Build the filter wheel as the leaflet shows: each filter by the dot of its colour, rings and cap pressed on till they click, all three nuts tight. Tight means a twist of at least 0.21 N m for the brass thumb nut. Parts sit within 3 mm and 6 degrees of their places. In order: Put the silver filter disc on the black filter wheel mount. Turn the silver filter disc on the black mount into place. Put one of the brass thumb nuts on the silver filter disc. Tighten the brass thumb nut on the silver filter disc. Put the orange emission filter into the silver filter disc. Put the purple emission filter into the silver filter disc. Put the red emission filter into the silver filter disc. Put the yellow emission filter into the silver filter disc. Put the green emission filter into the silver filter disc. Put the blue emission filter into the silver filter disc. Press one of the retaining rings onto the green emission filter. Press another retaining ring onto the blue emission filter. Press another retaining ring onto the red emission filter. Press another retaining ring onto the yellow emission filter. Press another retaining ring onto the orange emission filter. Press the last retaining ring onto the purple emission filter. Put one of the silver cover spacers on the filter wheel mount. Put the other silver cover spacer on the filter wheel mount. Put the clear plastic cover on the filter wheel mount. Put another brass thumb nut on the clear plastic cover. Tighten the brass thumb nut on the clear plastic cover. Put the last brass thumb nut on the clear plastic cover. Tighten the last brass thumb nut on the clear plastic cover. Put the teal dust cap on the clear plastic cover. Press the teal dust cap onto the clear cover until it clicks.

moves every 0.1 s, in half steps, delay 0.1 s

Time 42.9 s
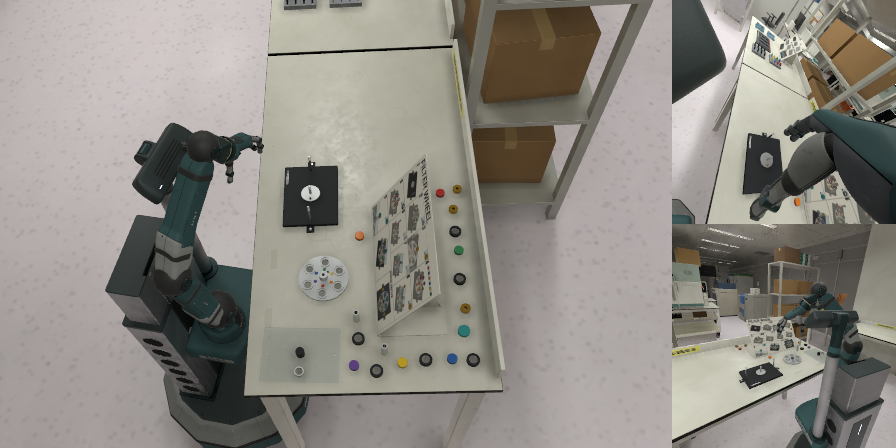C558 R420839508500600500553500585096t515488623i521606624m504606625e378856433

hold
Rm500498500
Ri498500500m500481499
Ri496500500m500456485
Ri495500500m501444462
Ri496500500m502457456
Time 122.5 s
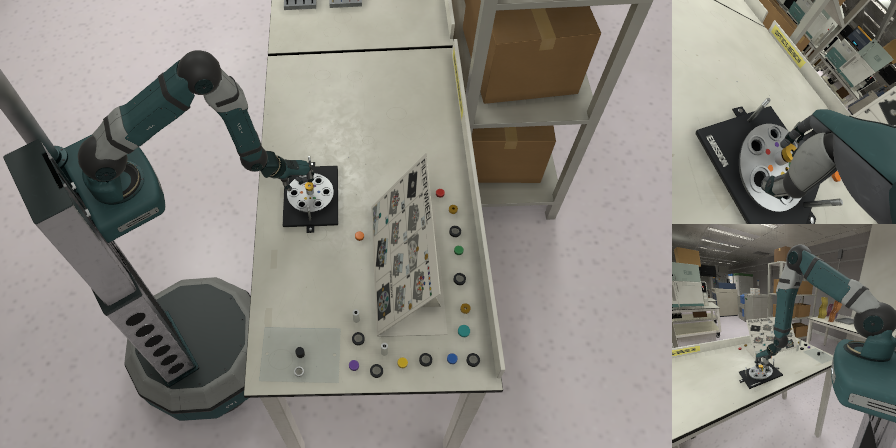C558 R451900532500600499595500532032t515514624i517579625m506543574e409761514

R515500478500506500500
R510500476500506500500i498498500
R503500476500506500500i498496500
R496500475500506500500i499495500
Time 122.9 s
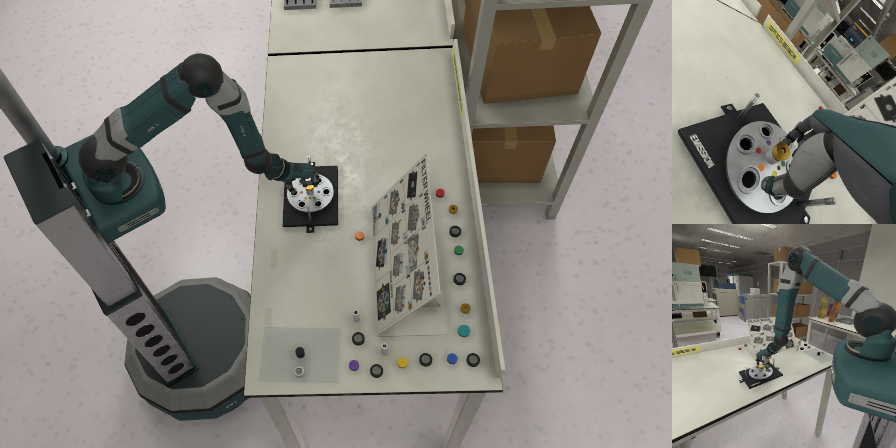C558 R454900529501600500596500529034t515514624i515583625m506543574e409761512

R487500475i499494500
R486500478500504500500i500493500
R515500494i501492500
R542502514i502493500
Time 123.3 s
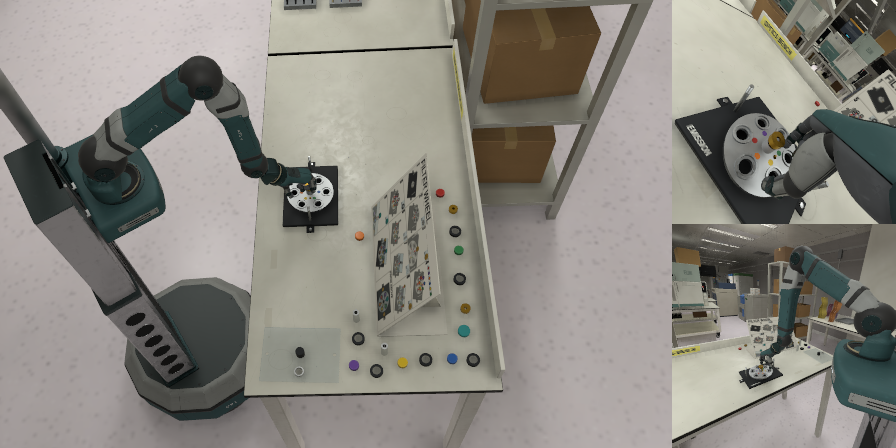C558 R452900525501600500596499526033t515514624i513580625m506543574e410761510

R530502543498492501500
R495500562498484501500i501502500
R458498536i500503500
R444500498
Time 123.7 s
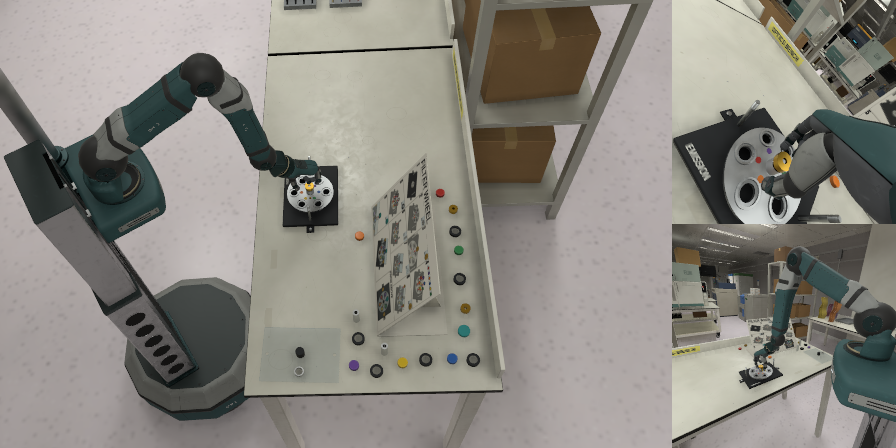C558 R453901534500600499594500533032t515514624i515577625m506543574e409762514

R472500486502502499500i500502500
R506500490
R521502489500504500500
R521500484500506500500
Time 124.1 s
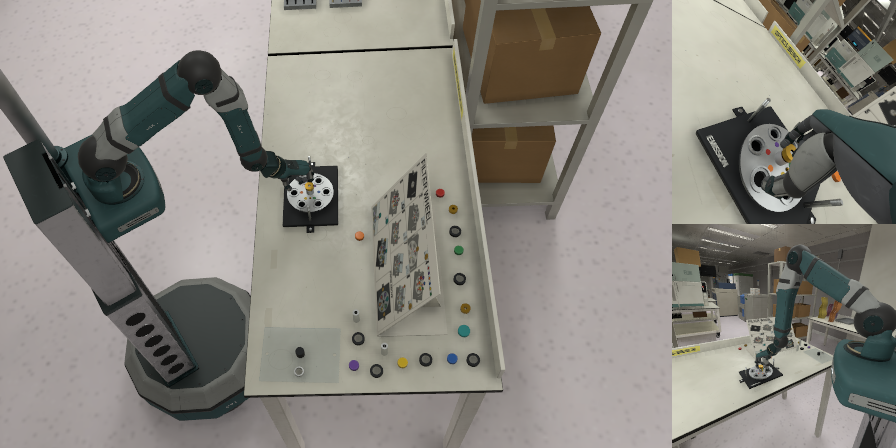C558 R451900532501600500594499533032t515514624i517579626m506543574e409761514

R515500478501506502500i498499500
R510500476500506500500
R503500476500506500500
R496500475i499495499
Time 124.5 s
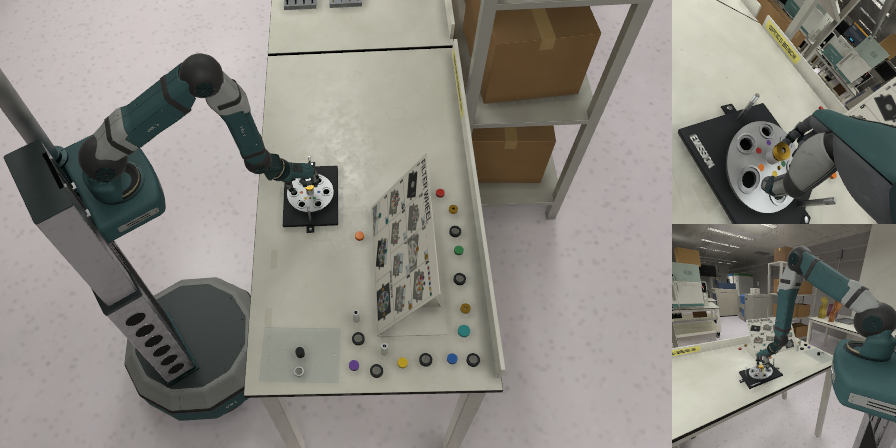C558 R454900529501600500596499529034t515514624i515583626m506543574e409762512

R487500475500504500500i499494499
R486500478500504500500i500493499
R514500492i500492500
R545500507i501492500
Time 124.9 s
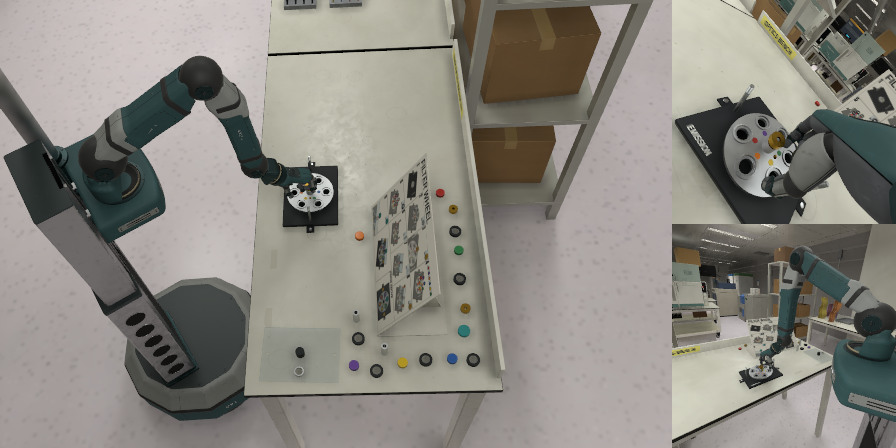C558 R452900525501600500596499527033t515514624i514581625m506543574e410761510

R541502509i501497500
R518500504i501502500
hold
Ri500503500
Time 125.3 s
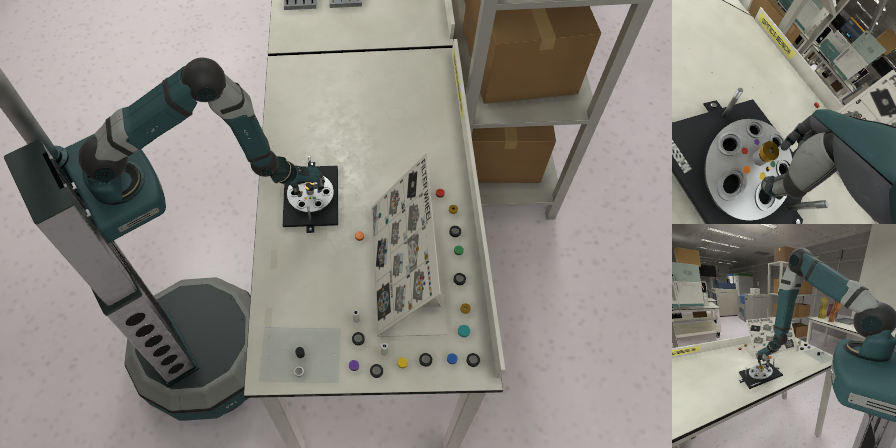C558 R458901526501600500596500526031t515514624i515577625m506543574e411762510

hold
R502500499
R501500497
R501500497
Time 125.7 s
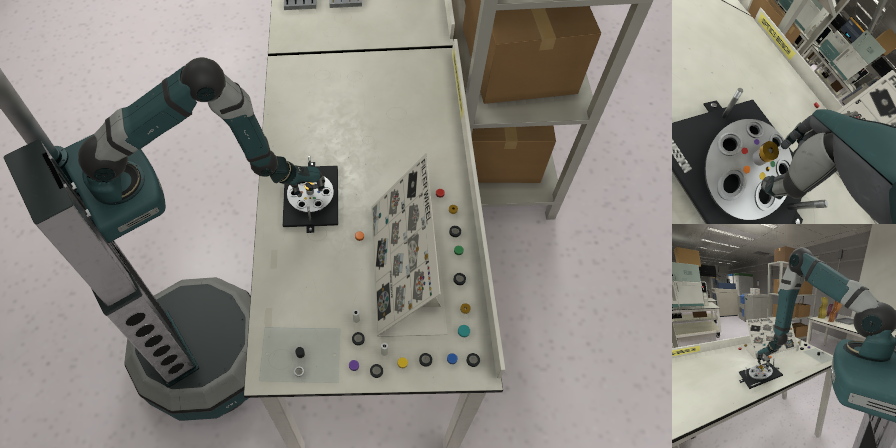C558 R458900526501600500596499526032t515514624i515579625m506543574e411762510

hold
hold
R490500535501492502500
R474502562501486502500
R455502538500488500500
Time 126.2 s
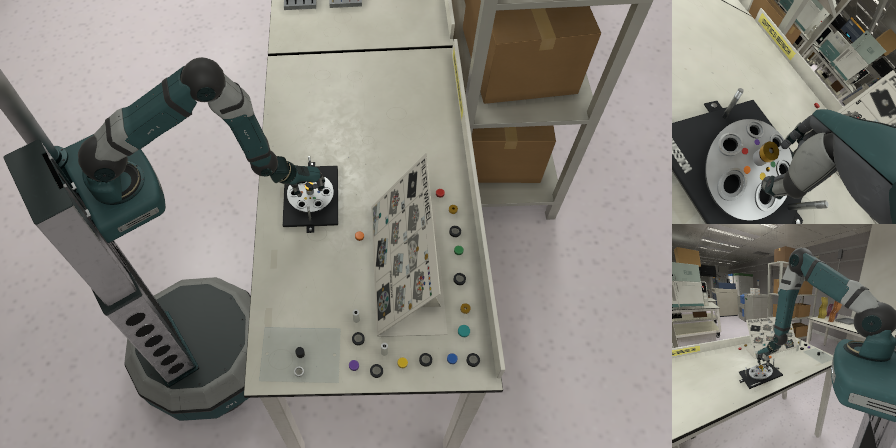C558 R457901530500600500595500530032t515514624i515579625m506543574e410762513

R445500500
R472498486500500500500
R506500490500502500500
R519502490500504500500i499496500
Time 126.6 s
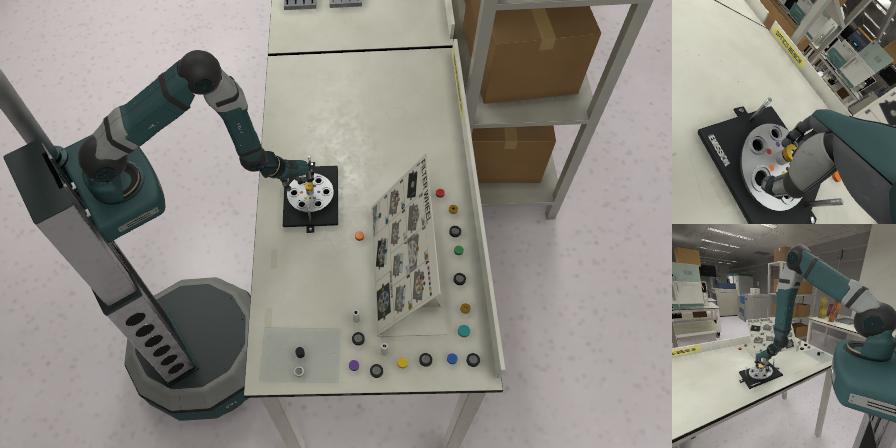C558 R450900532501600499594500533034t515514624i516583625m506543574e408761514

R521500484501506502500
R515500478501506502500i499497500
R510500476500506500500i498496500
R501500477500506500500
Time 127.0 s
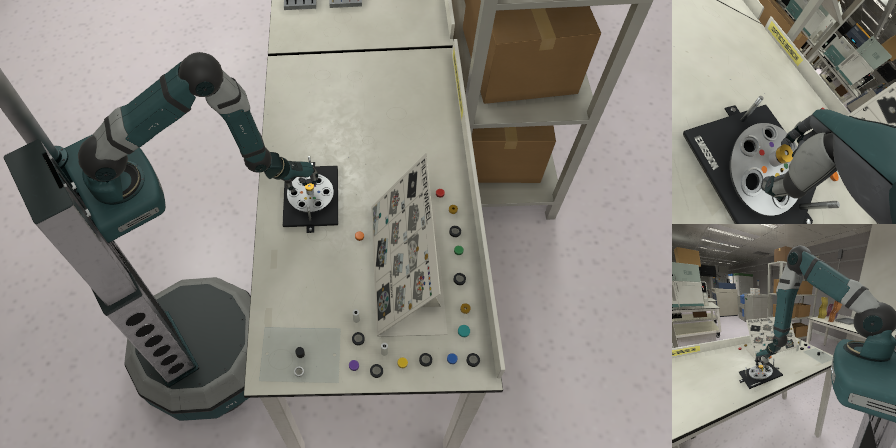C558 R453901530500600500595500531034t515514624i516582625m506543574e409762513

R494500476500506500500i499494500
R487500475
R486502478500504500500i501492500
R515500494i501492500
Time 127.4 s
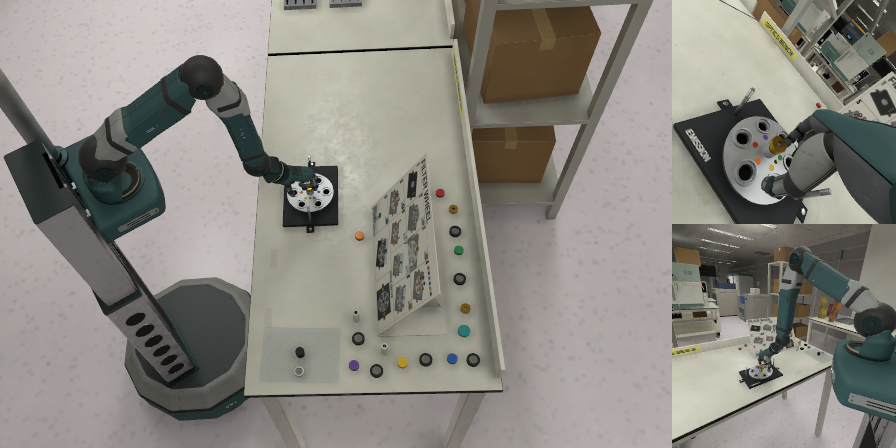C558 R453901526501600500596500527034t515514624i513582625m506543574e410761510

R543500513i501494500
R530500543498492501500i501498500
R493500563500484500500i501503500
R458500536i500504500
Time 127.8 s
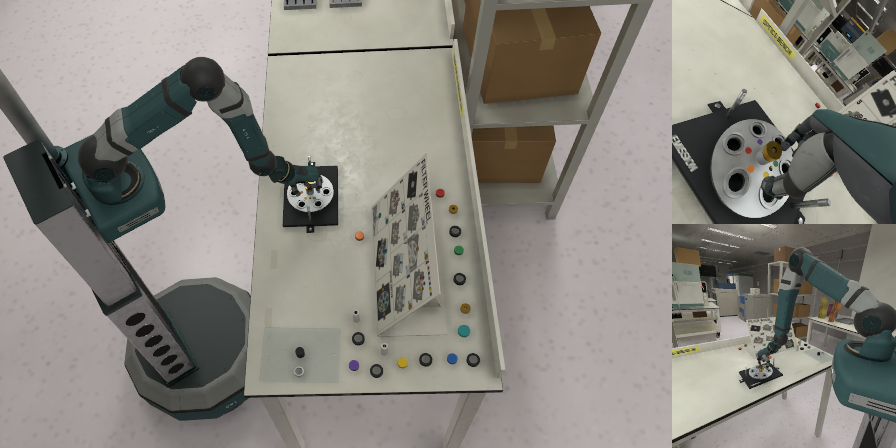C558 R457901529500600500596500528030t515514624i515575625m506543574e410762511

R444500498
R474498485500502500500i500502500
R508500489
R522502490500504500500
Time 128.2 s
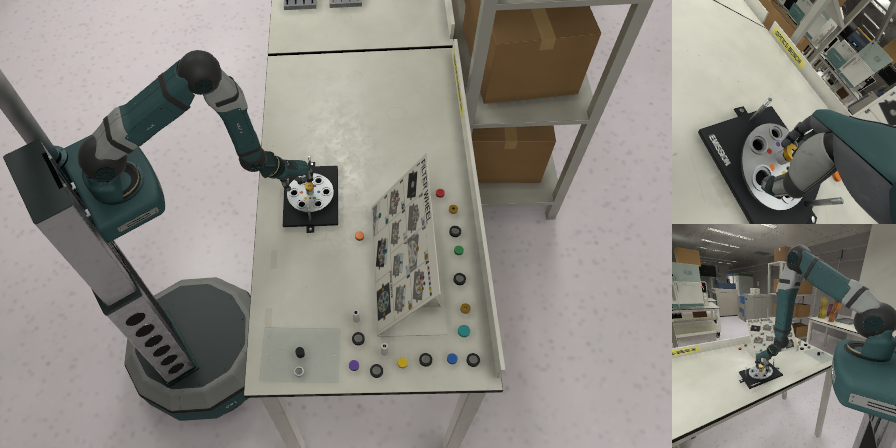C558 R450901532501600500594500533033t515514624i516581626m506543574e409761514

R521500484500506500500i498499500
R515500478
R510500476500506500500
R502500474500506500500i498496499
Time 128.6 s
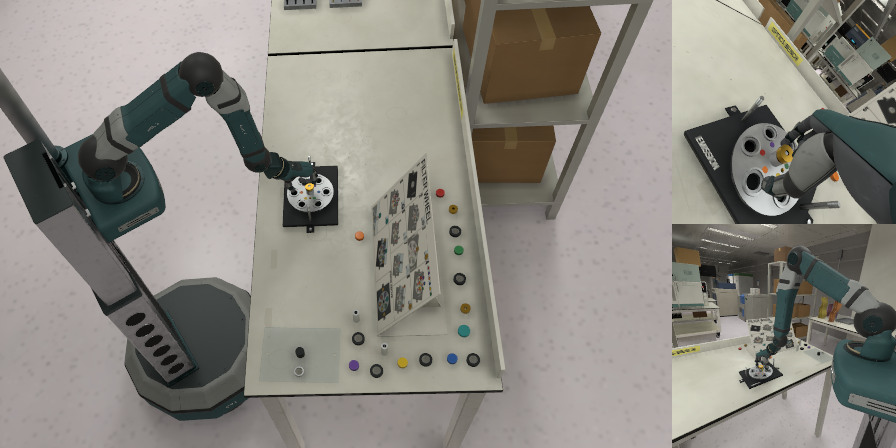C558 R453901531501600500595500531034t515514624i516582626m506543574e409762513

R496500475500506500500i499495499
R487500475i499494499
R487500480500504500500i500493500
R515500494
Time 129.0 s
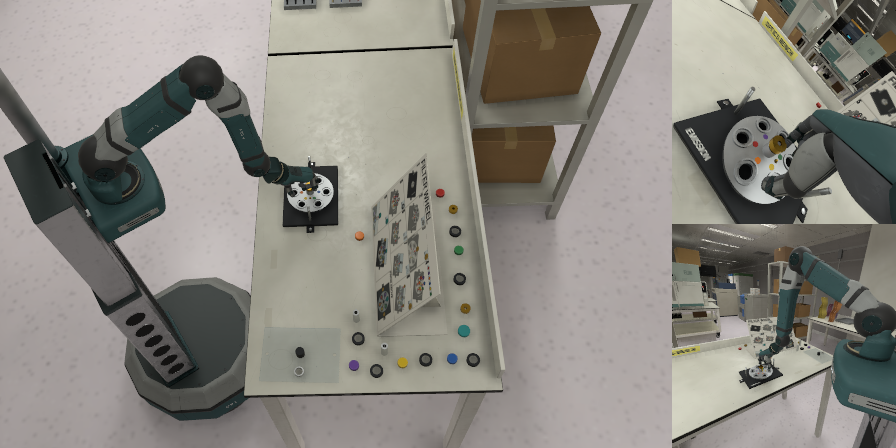C558 R452901525501600500596499527034t515514624i513582625m506543574e410761510

R545500507i501495500
R541500509i501499500
Ri501502500
Ri501503500
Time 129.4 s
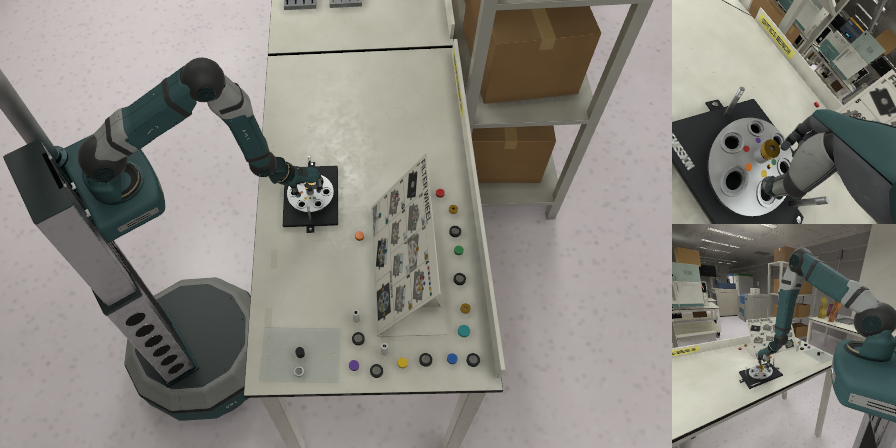C558 R458901526500600500596500526031t515514624i514576625m506543574e411763510

hold
R502500499
hold
R500500504495490498500t500503500i500498500
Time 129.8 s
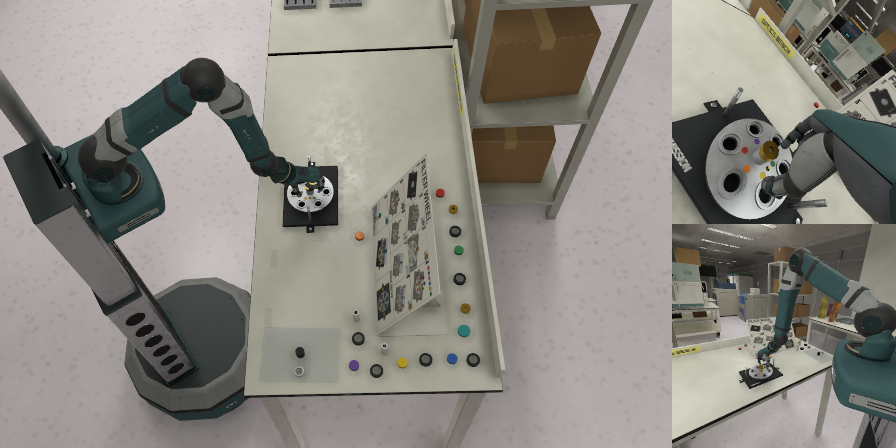C558 R458901526501600500596499526032t515514624i515579625m506543574e411762510

R497500515485474492500t501509499i501491499m500500498
R495500523476460490500t500505500i500495500m500500501
R495500525473456487500t500504500i500496500m500500501
R495500521474456485500t500500501i500501501m500500501
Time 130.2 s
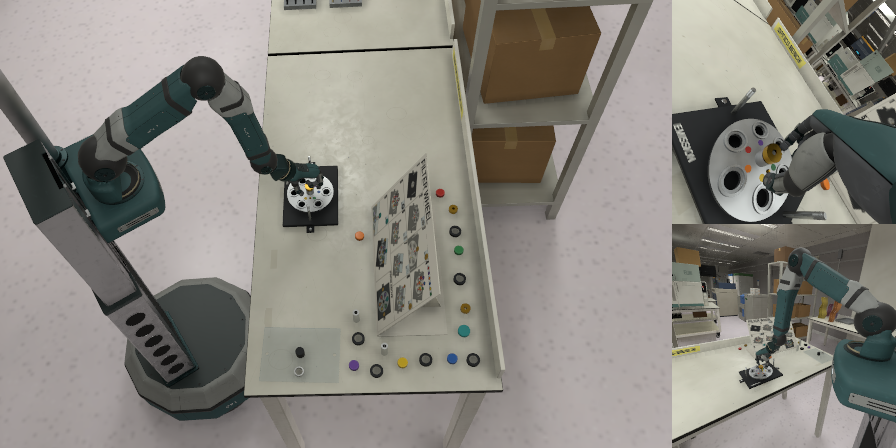C558 R458901528505599490591499542024t516520624i516573624m506543573e410763512

R494500515476458481500t500507499i500494499m500500498
R493502508474458478500t500502500i500498500m500500499
R494502506473460476500t500509498i500491498m500500498
R495502503481470481500t500503501i500498501m500500501
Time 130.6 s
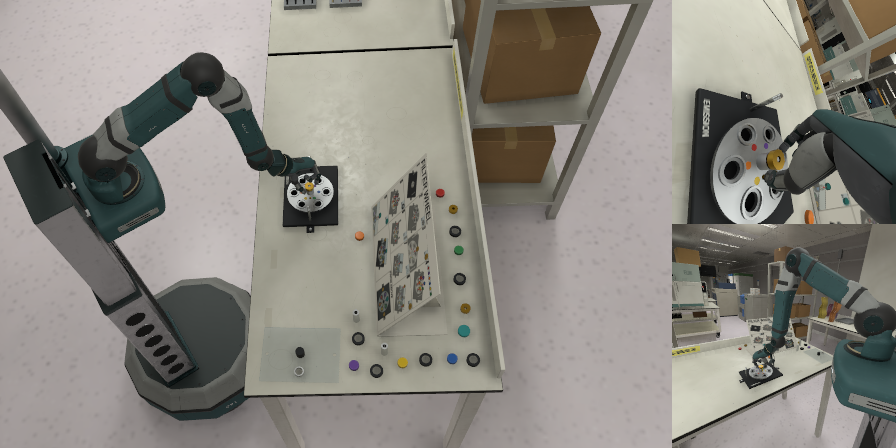C558 R458901531524594476573499568018t516524624i516570625m506543573e410764515

R496500502490486490500
Rt500496501i500499501
R500500500500500500500i500496500
Ri500495500
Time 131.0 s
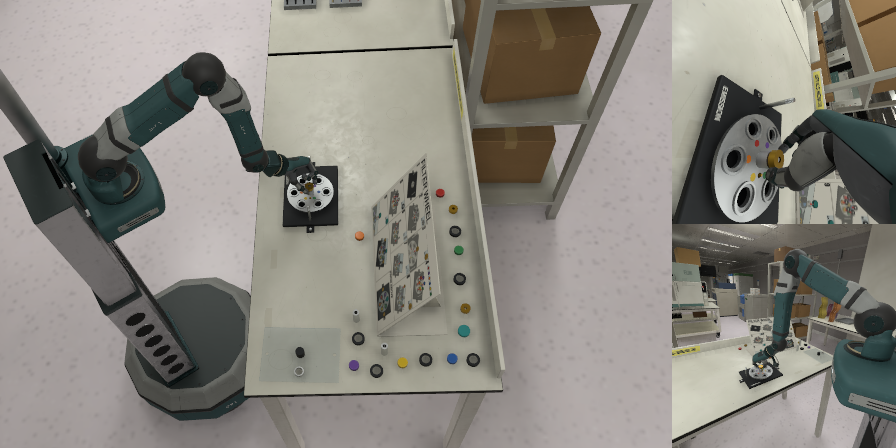C558 R458900531536589471563500578015t515526625i516568625m506543574e410765516

Ri500496500
R500500500t500509499i500495499
Rt501516496i502488496m500500497
Rt502522494i503482493
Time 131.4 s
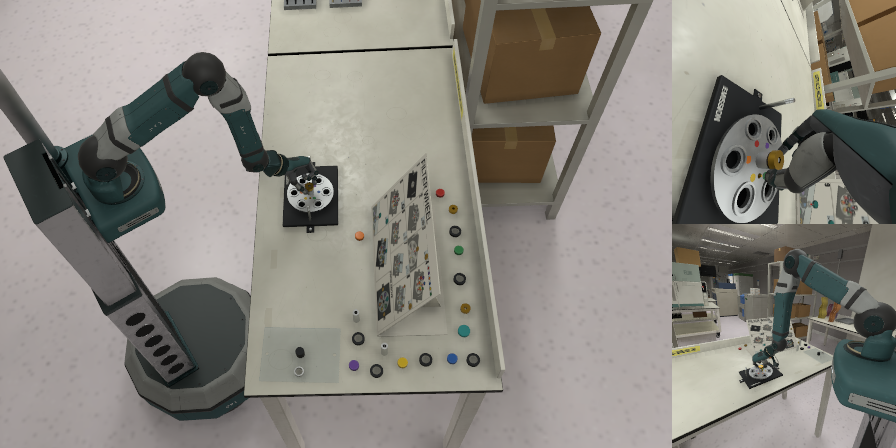C558 R458901531535589471563500578013t515526624i515565626m506543574e410765516

Rt502518495m500500497
R500500500504506503500t502518495i502482494m500500497
R502498499512516509500m500500497
R503498496518524513500m500500497
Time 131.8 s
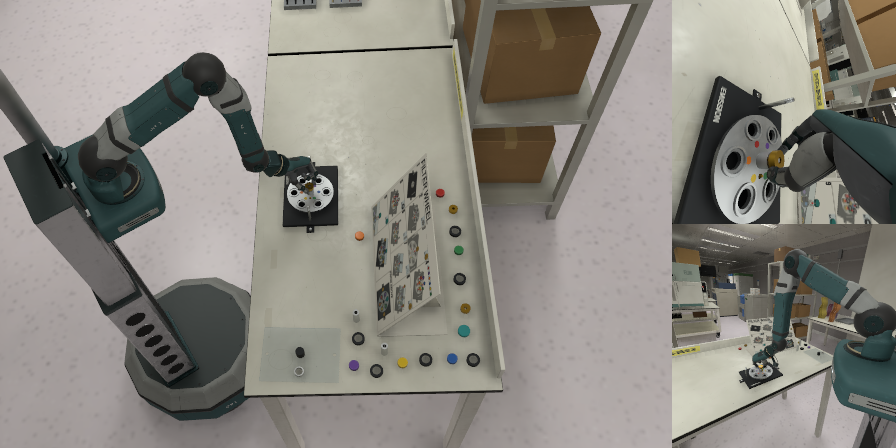C558 R458901531533590472565499576011t515528624i516564625m506543570e410765516

R504498495521528514500m500500497
R503498496521528514500
R503498496520528512500t504513497i502489497m500500497
R501498497520528512500t505515496i502487496m500500497
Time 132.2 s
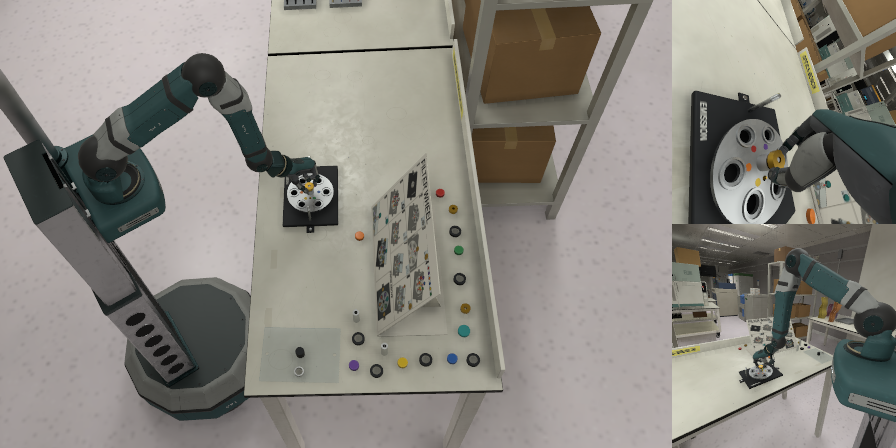C558 R458901531520596481579496561010t513528624i515563625m507543567e410764515

R502498499520528512500t506516495i502485495
R502498499519528510500t507518494i503483494m500501498
R501498497521530509500t508518495
R501500497523530508500
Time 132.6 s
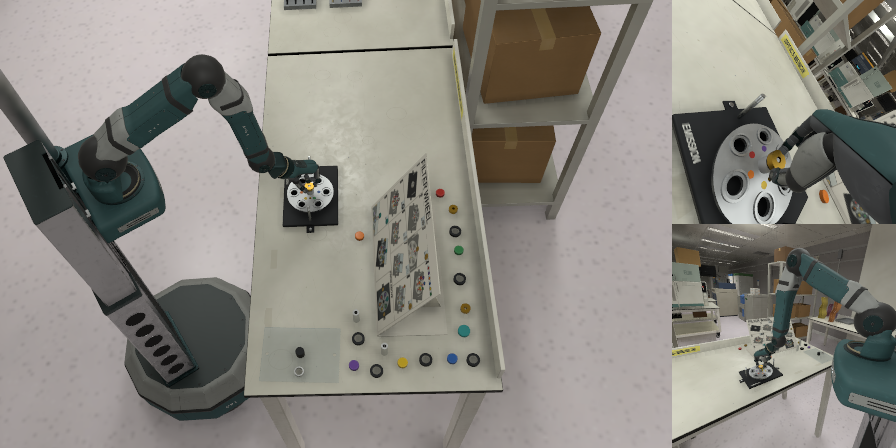C558 R458901531509599492590495543010t511529623i516563625m507544564e410763513

R501500497522530506500t510518495i502484494m500501499
R501500497522528506500
R501500497522528506500
R499500498523530505500
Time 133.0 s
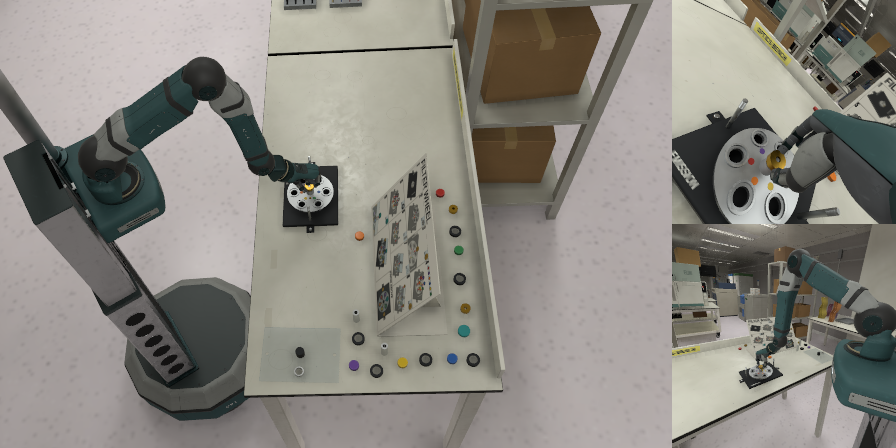C558 R458901530504600506597495522010t510529623i517562625m507545562e411764512

R499500498522530504500t512518495
R498500496522528504500t514518495
R498500496524528503500
R499502498524530503500
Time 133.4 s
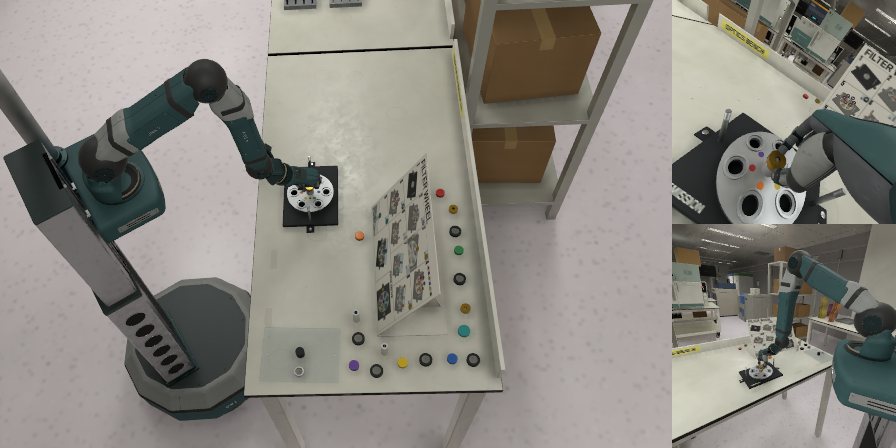C558 R458901530504597524600496498010t509530623i517563625m507545562e412765511

R499502498525528500500t515518495i501484495
R499502498525528500500
R499502498525528500500
R500502500521522500500
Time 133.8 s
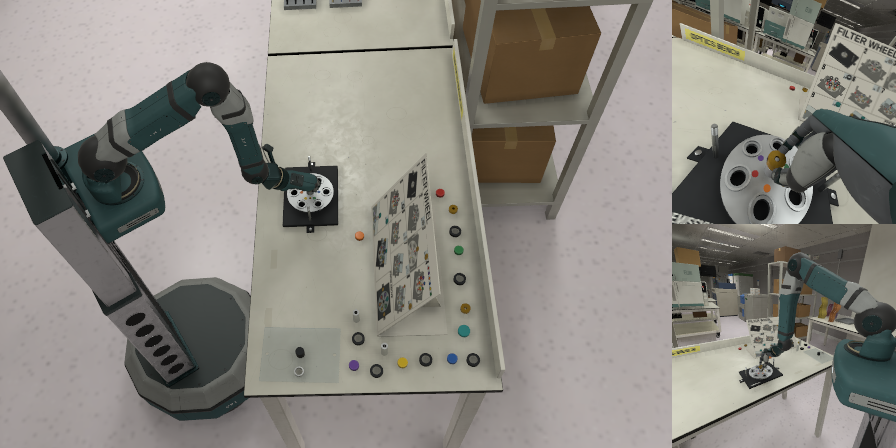C558 R458901530509592537598498480010t509530623i515564625m507545562e413766510

hold
R503502496t510518494
R503502496502502499500
hold
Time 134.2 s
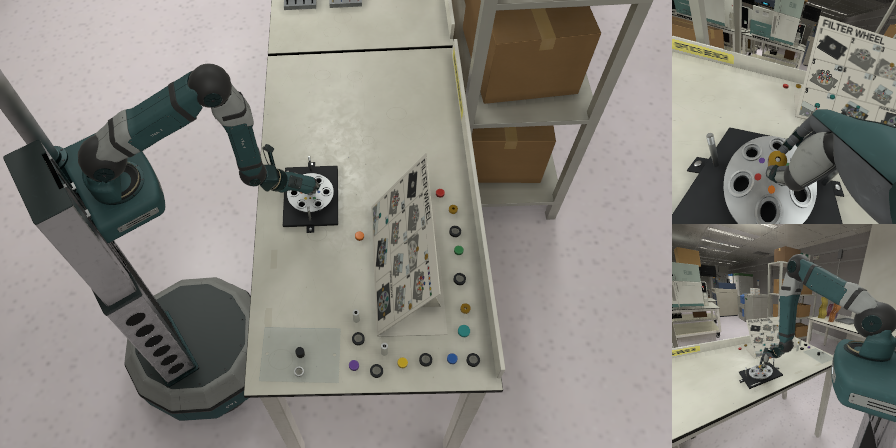C558 R458901530513589543596500473011t517528624i515564625m507545562e414768510

hold
Rt504510498i501492498
Rt499500500i500500501
Rt500498500i500502500
Rt501496500i500504500
Rt501495500i500506499m500500502
Rt500495500i500506500m500498507
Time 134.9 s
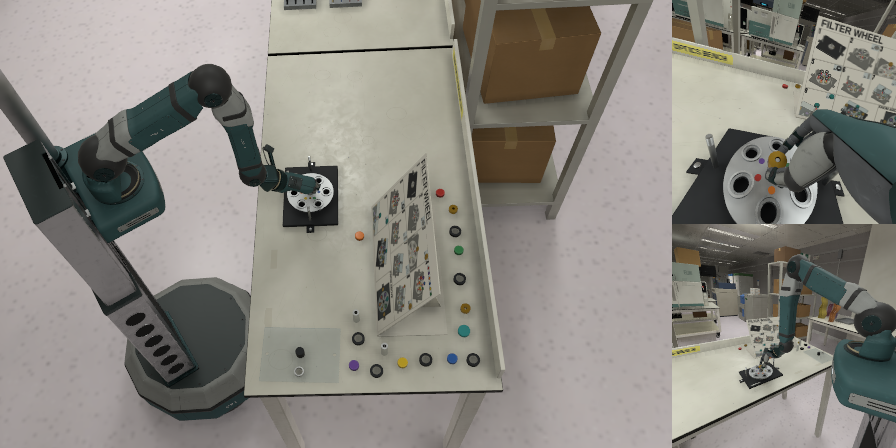C558 R458901530513589543596500472015t516525624i515566625m507545562e414768510

R500500500t499497500m500499508
Rt498499500m500498508
R501500502491490500500m500500506
R502498504474472498500
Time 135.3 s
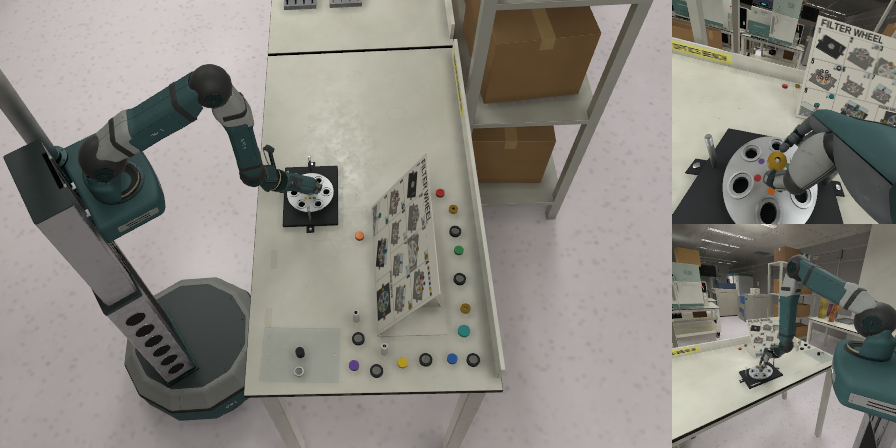C558 R458901530513590543596499473021t516521624i515572625m507543571e414768510

R503496505464460497500
R502496508461456496500
R502496508460454494500
R499498507461452491500
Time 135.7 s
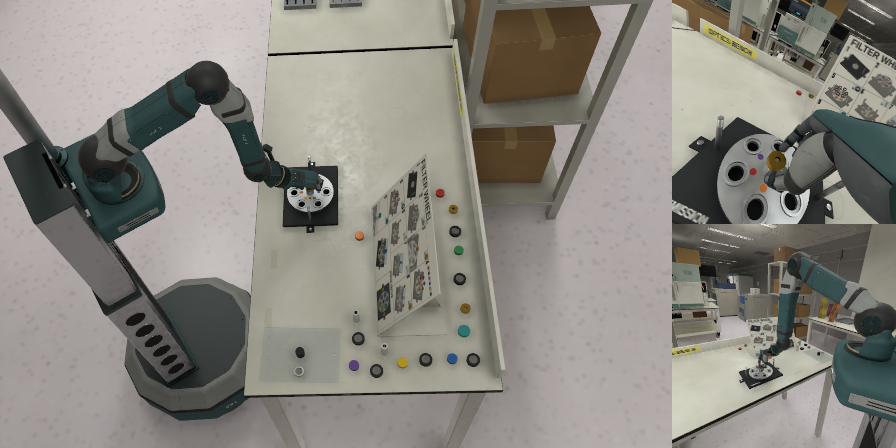C558 R458901530506597524600494497021t515521624i515572625m507543574e412765511

R499498507463452491500
R498500508464454488500
R497500506466454484500
R495500507465454482500
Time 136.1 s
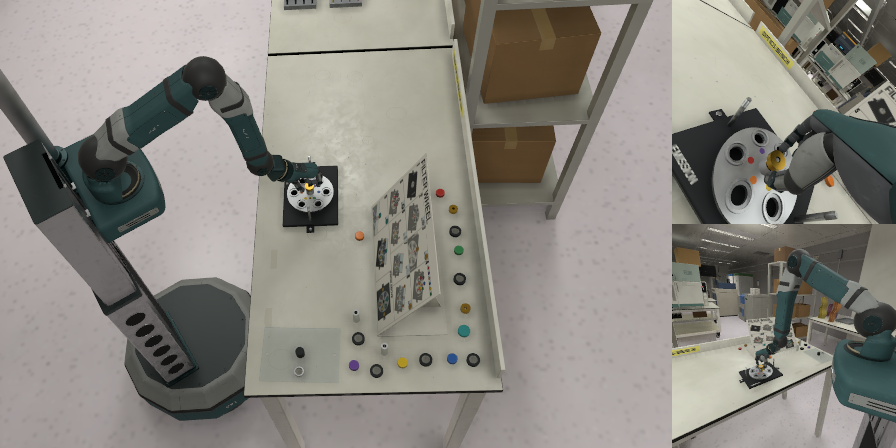C558 R458901530509600499594492533021t515521624i515572625m507543574e411764512

R494500506466454480500
R494502506467456477500
R494504506467456477500
R495504503468458474500
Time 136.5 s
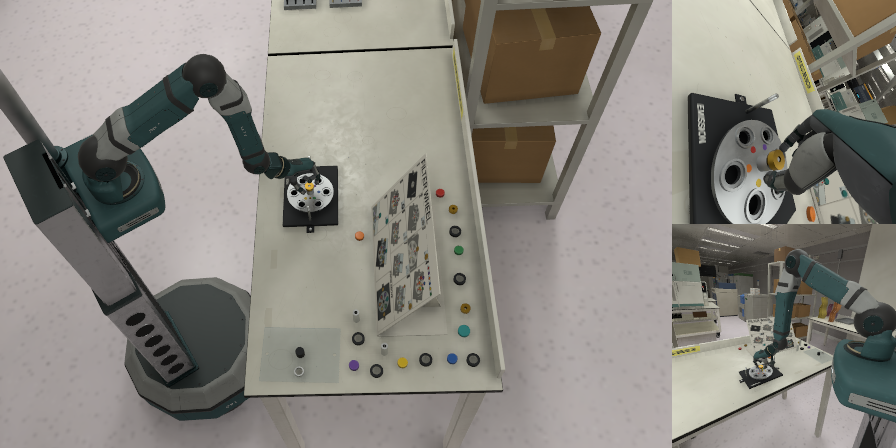C558 R458901531526595480576492564021t515521624i515572625m507543574e410765515

R494504501468460470500
R492504502467460468500
R495502503473470476500t500505500i500495500
R496502502486484487500
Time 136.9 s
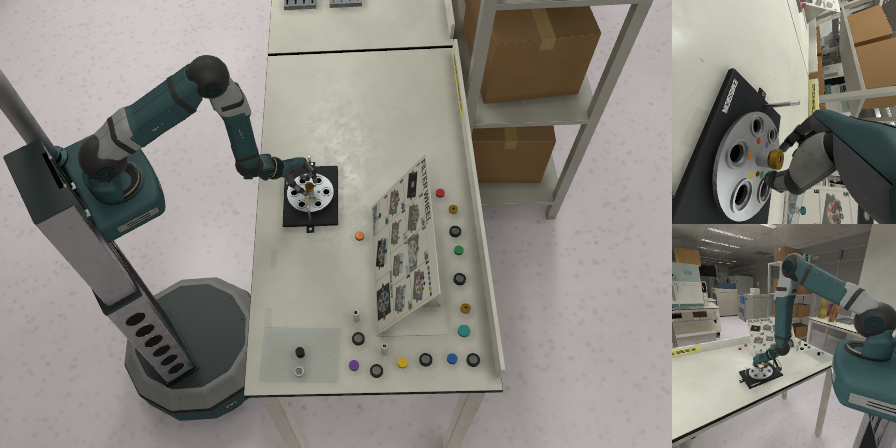C558 R457901531554578470550499587021t515521624i515572625m507543574e412770518

Rt500505500i500495500
Rt500504500i500495500
Rt500504500i500495500
Rt500499500i500494500
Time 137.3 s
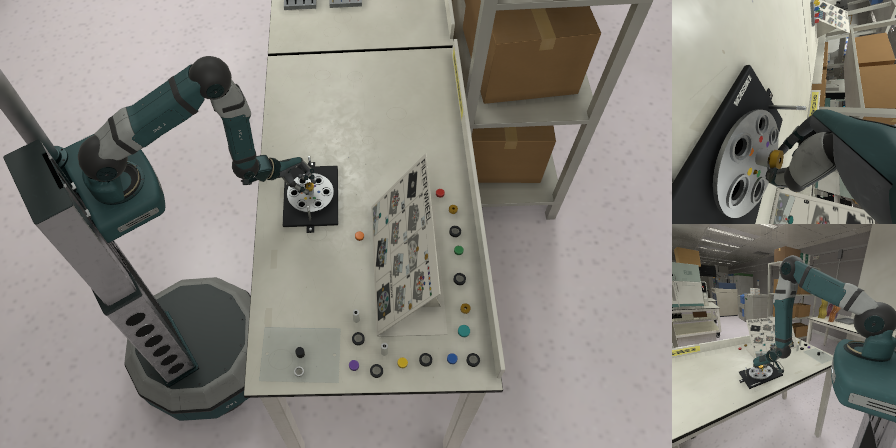C558 R457901531558575469546500589014t515526624i515567626m507543574e412770519

Rt501510497i502489497m500500499
Rt502522493i503479492m500500497
Rt504533487i506470486
Rt504534486i506469485m500500497
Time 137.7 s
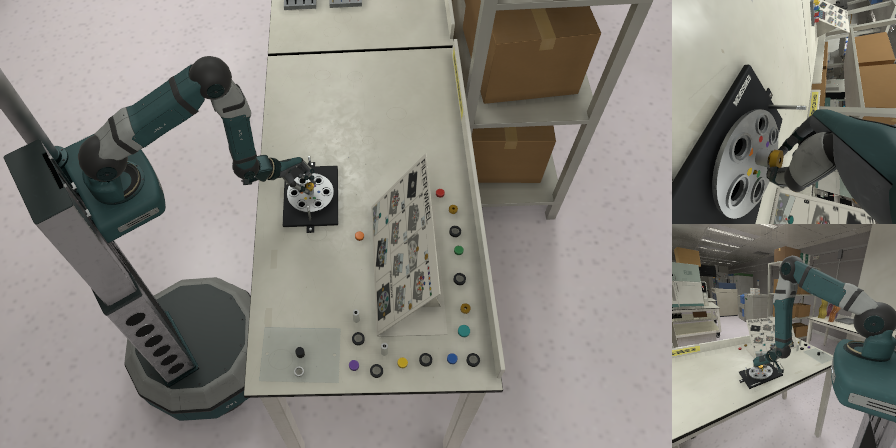C558 R458901531558575469546500589010t515528624i515563625m507544572e412770519

R497498499506506506500i506469485m500500497
R500496500512516514500t504534485i506468484m500500497
R501496502519522519500m500500497
R503496501521526523500m500500497
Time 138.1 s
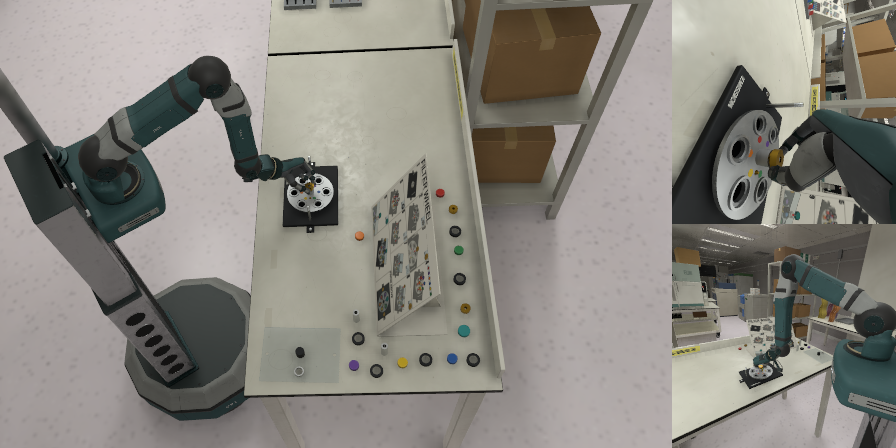C558 R458901531551581470552498585009t514530624i516562625m507544569e412769518

R502496499521526523500
R502496499520528521500t508534485m500500497
R502496499522528520500
R502496499521528518500
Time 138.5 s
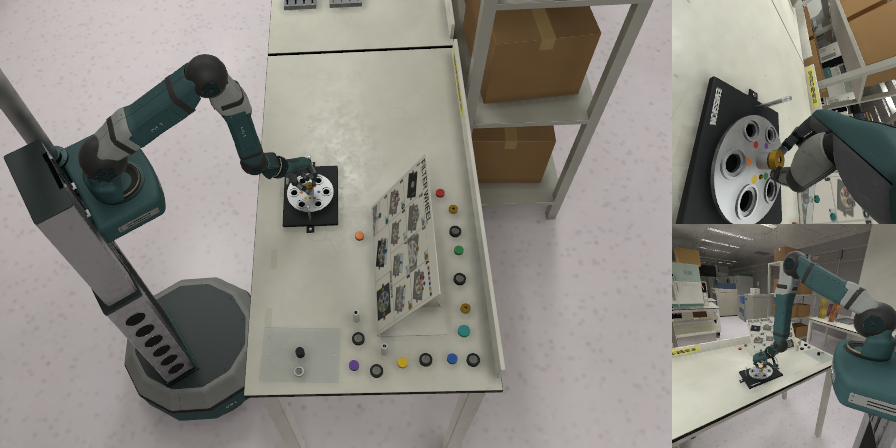C558 R458901531531592477570494571008t510530623i517562625m507544565e411765516

R501496497521530518500t512534485i505469485m500501498
R501496497521530518500
R500496496522532515500
R500496496521532514500t516534486i505470486
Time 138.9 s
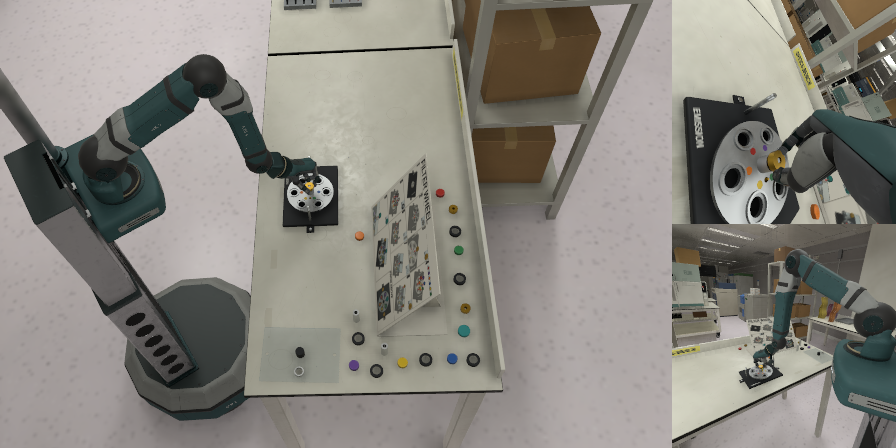C558 R458901531516598487584493553007t506531623i516561624m507545563e410764514

R500496496521532514500
R499496494523532513500t520533486i505471486
R501498493522532511500
R498498492522534511500t523533485
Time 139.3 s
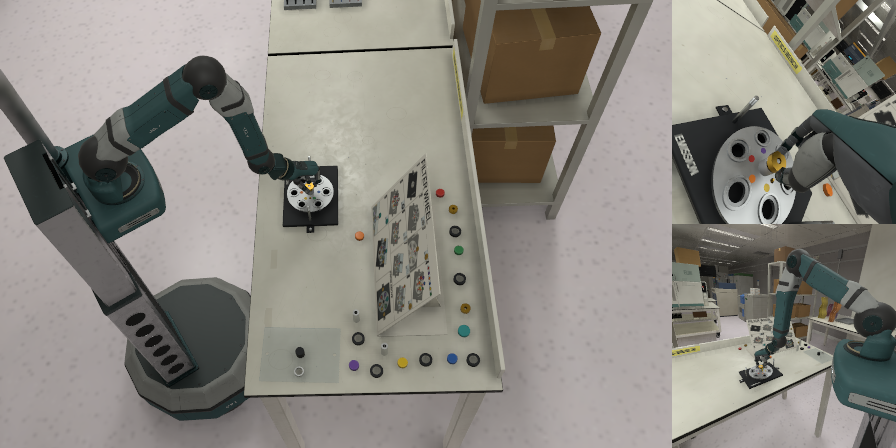C558 R459901531507600500594494532006t504532622i517561625m507545563e411764513

R498498492524534510500t515531487i505470484
R498498492524534510500
R496500493523532508500
R495500491524532507500t518526490
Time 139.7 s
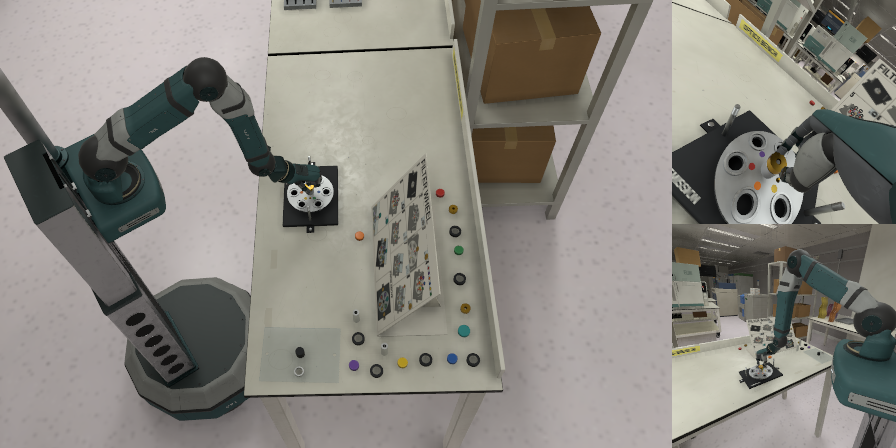C558 R459901531503599516599496509000t499538620i517560624m507545563e411764511

R494500489525534505500
R493500492525532505500
R491500500519524506500t515517493i506471485
R487500500509512504500t508507498
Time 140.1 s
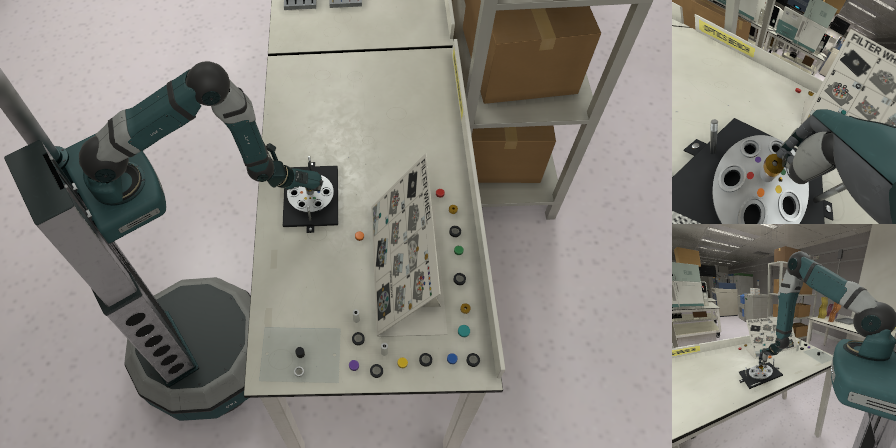C558 R460901530505595531599499487000t509556614i517555623m507545563e412765510

hold
Rt509507497i506472485
Rt509508496
R486496503t509505498i505475487m500499501
R486486503t506494504i502488495m500498504
